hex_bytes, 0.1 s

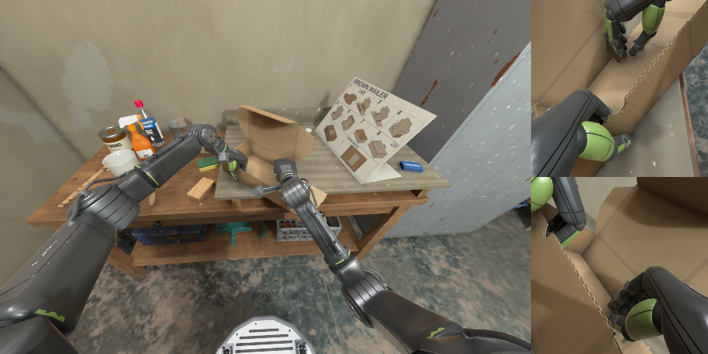R 48 475 506, -5 84 53, -8 -54 84, 4, tips 15 38 124, 21 56 125, 4 56 126, -13 56 121, -28 59 109. L -109 484 505, -9 99 -6, -83 -10 -55, 0, tips 17 -40 124, 17 -52 124, 4 -49 123, -12 -46 119, -28 -51 109. Base. Head -2 44. Camera 582, 0 69 72, 100 0 0

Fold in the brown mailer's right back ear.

82185F83E7FE7848C9F4A800800800800800800800800800800800800800800800800800800800800800FFF800800800800800800800800800800800800800800800800800800800800
